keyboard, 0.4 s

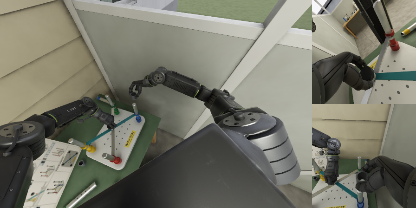R -132 470 386, -43 78 -45, -72 0 69, 27, tips 13 17 104, 20 55 106, 5 57 105, -8 36 47, -18 35 43. L -296 640 266, 0 100 0, -94 0 35, 37, tips 12 -12 104, 20 -63 106, 4 -62 105, -8 -35 47, -18 -34 43. Base. Camera 833, 0 82 57, 100 0 0

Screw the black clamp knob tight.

R> x15 L> q38 z13 thumb 0 3 0 index 0 -7 0 middle 0 -10 0 ring 0 1 5 little 0 1 4
